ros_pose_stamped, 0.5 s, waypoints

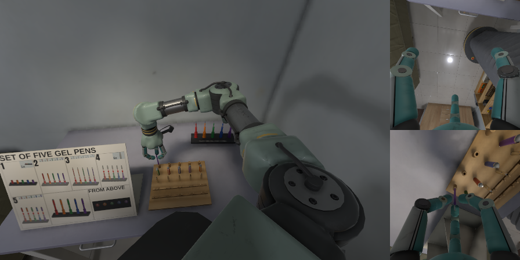R 524 -248 108, 0 0 -100, -77 64 0, 15, tips 0 -15 146, 14 8 146, -13 8 147. L 359 269 369, 0 0 -100, 0 -100 0, 142, tips 0 82 147, 71 -41 147, -71 -41 147. Base. Head -45 42. Camera 85 -59 668, 52 -52 -67, -71 -71 0
right_pose: {position: {x: 0.5240, y: -0.2485, z: 0.1076}, orientation: {x: -0.426, y: 0.905, z: 0.000, w: 0.001}}
right_gripper: {position: 0.0152}
right_thumb: {thumb_x: 0.0000, thumb_y: -0.0152, thumb_z: 0.1462}
right_index: {index_x: 0.0140, index_y: 0.0079, index_z: 0.1461}
right_middle: {middle_x: -0.0134, middle_y: 0.0076, middle_z: 0.1467}
left_pose: {position: {x: 0.3591, y: 0.2691, z: 0.3694}, orientation: {x: -1.000, y: 0.002, z: -0.001, w: 0.002}}
left_gripper: {position: 0.1421}
left_thumb: {thumb_x: 0.0000, thumb_y: 0.0820, thumb_z: 0.1466}
left_index: {index_x: 0.0711, index_y: -0.0410, index_z: 0.1465}
left_middle: {middle_x: -0.0711, middle_y: -0.0410, middle_z: 0.1465}
base: {forward: 0.0000, left: 0.0000, turn_left: 0.000}
head: {pan: -0.783, tilt: 0.734}

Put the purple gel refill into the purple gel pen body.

right_pose: {position: {x: 0.5241, y: -0.2487, z: 0.1077}, orientation: {x: -0.426, y: 0.905, z: -0.001, w: 0.001}}
right_gripper: {position: 0.0000}
right_thumb: {thumb_x: 0.0000, thumb_y: -0.0053, thumb_z: 0.1469}
right_index: {index_x: 0.0059, index_y: 0.0033, index_z: 0.1469}
right_middle: {middle_x: -0.0044, middle_y: 0.0024, middle_z: 0.1469}
left_pose: {position: {x: 0.3591, y: 0.2691, z: 0.3693}, orientation: {x: -1.000, y: 0.002, z: -0.001, w: 0.003}}
